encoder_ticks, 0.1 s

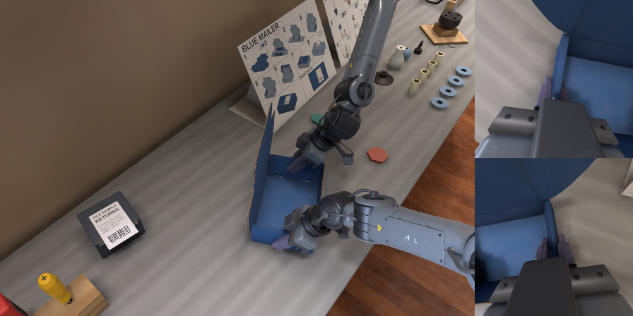R joints 28 24 -104 76 9 -52 95, 329 -91 842, 46 1 -89, 1 -100 -1, 20. L joints -1 20 -62 69 26 -35 48, 328 140 813, 52 2 -85, 2 -100 -1, 13. Torso joints 718. Base. Camera 321 584 1625, 16 -64 -75, -97 -24 -1
2362,2318,867,2918,2149,1455,3130,20,2033,2273,1337,2832,2339,1654,2595,13,718,0,0,2048

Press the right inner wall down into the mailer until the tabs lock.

2370,2287,806,2873,2216,1451,3140,10,2031,2264,1325,2808,2368,1677,2593,9,715,0,0,2048
